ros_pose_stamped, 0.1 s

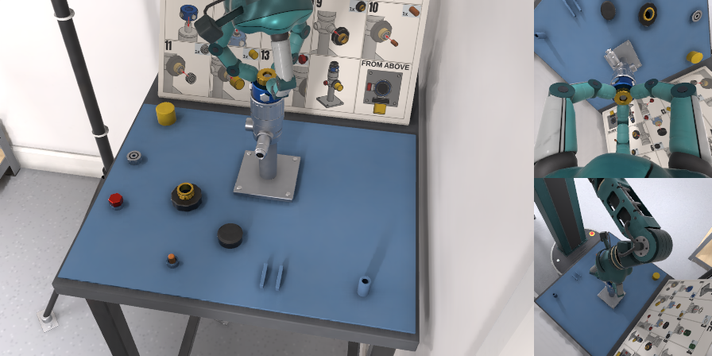R 558 -227 175, 0 0 -100, 85 53 0, 23, tips 0 -20 136, 18 10 136, -16 9 136. Base. Camera 14 -358 613, 65 16 -74, 23 -97 -1
pose: {position: {x: 0.5578, y: -0.2267, z: 0.1755}, orientation: {x: 0.485, y: 0.874, z: -0.002, w: 0.001}}
gripper: {position: 0.0225}
thumb: {thumb_x: 0.0000, thumb_y: -0.0201, thumb_z: 0.1361}
index: {index_x: 0.0177, index_y: 0.0102, index_z: 0.1363}
middle: {middle_x: -0.0157, middle_y: 0.0090, middle_z: 0.1362}
base: {forward: 0.0000, left: 0.0000, turn_left: 0.000}

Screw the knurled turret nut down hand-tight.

pose: {position: {x: 0.5585, y: -0.2259, z: 0.1754}, orientation: {x: 0.346, y: 0.938, z: 0.002, w: 0.002}}
gripper: {position: 0.0249}
thumb: {thumb_x: 0.0000, thumb_y: -0.0211, thumb_z: 0.1351}
index: {index_x: 0.0183, index_y: 0.0110, index_z: 0.1360}
middle: {middle_x: -0.0177, middle_y: 0.0100, middle_z: 0.1352}
base: {forward: -0.0001, left: 0.0000, turn_left: 0.000}
